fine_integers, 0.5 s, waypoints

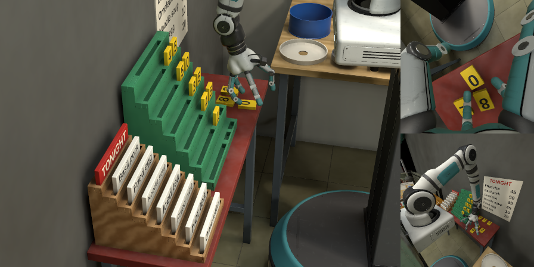R 386 -44 68, -37 5 -93, 93 -3 -37, 101, tips 0 -58 147, 113 -37 129, 34 48 147, -34 48 147, -112 -36 129. Base. Camera 287 1773 1191, 12 -81 -58, -99 -14 -1
38619,-4375,6759,-20346,-19545,3469,10113,0,-5833,14683,11313,-3665,12893,3444,4751,14651,-3435,4757,14656,-11237,-3638,12944,0,0,0

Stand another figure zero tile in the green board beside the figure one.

38728,-5929,6129,-19706,-19269,4758,10167,0,-5854,14684,11310,-3660,12904,3502,4737,14626,-3472,4806,14651,-11245,-3633,12937,3,-50,-2
